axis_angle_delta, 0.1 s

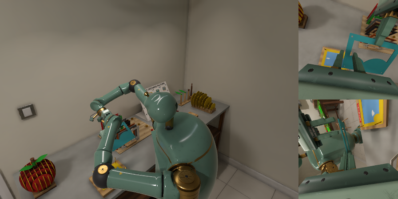R 382 -320 275, -52 67 -53, 27 -46 -85, 0. L 412 -220 266, 27 -46 -84, -81 -59 7, 28. Base. Camera 258 685 952, -10 -89 -44, -99 13 -2

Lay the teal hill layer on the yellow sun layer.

right position: 0.0 0.0 0.0
left position: 0.5 -0.7 -1.2; rotation: -0.71 -0.11 -0.70 0.3
